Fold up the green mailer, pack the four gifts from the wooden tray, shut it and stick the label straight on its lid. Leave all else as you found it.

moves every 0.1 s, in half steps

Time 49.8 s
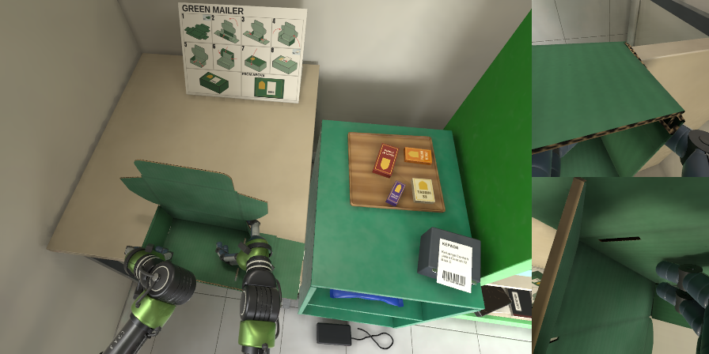C560 R470706321444555562440525424077t500447645i512541645m488542646e483679189 L416705309475585546408464515018t500519643i512481642m488486641e394673215

hold
hold
L489534508492500489500
L487530509488502472500
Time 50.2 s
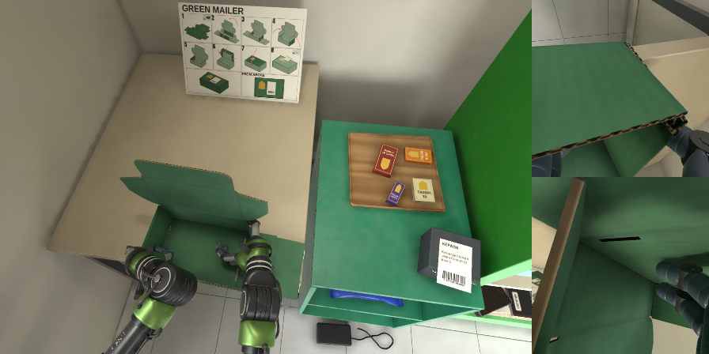C560 R470706321444555562440525424077t500447645i512541645m488542646e483679189 L416705309474584547408463515018t500520643i512482642m488487641e394673215

L485524509485502458500
L485520507485502454500
L487516507484502452500
L491512506484502452500
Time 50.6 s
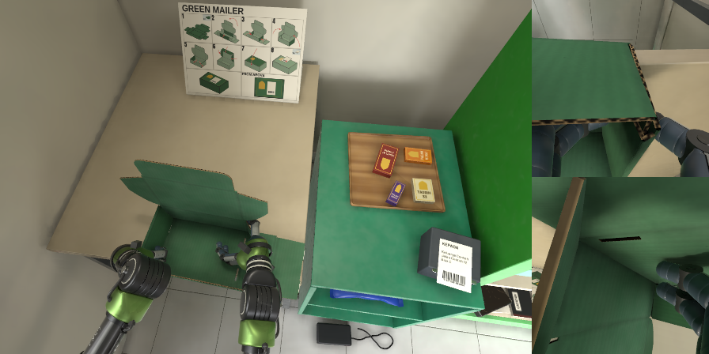C560 R470706321444555562440525424077t500448645i512541645m488542646e483679188 L415705310498591541402490518014t500514641i512481644m488484643e389675213

L493508504484502450500t500482492m500515495
L495504503486502450500t500481492i500517494m500520493
L495502503485502448500
L496498503486502452500i500517494m500523491
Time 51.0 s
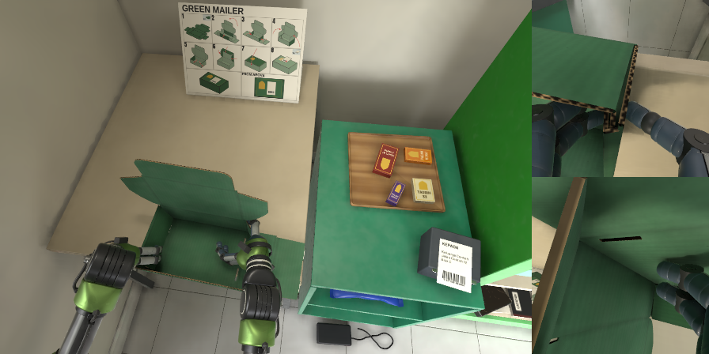C560 R470706322444555562440525424077t500448645i512542645m488542646e483679188 L414705310525591533404519519012t500511640i512481645m488482645e384676213

L498498502491500463500t500484494m500524490
hold
hold
Lm500525488
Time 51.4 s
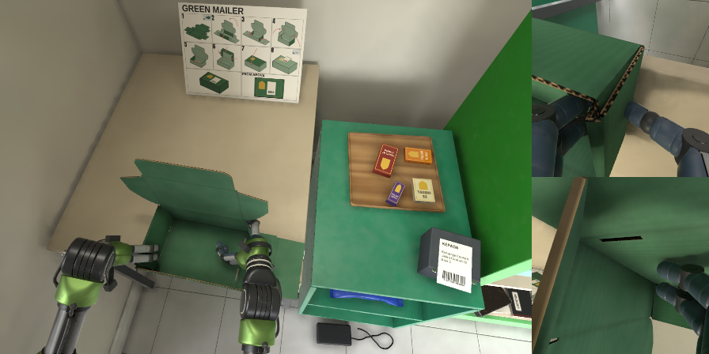C560 R470706322444556562441525424077t500448645i512542645m488542646e484679188 L414704310538587530408534519011t500511640i512482645m488482647e382676213

L504500499
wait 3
L500502502500500500500
hold
hold
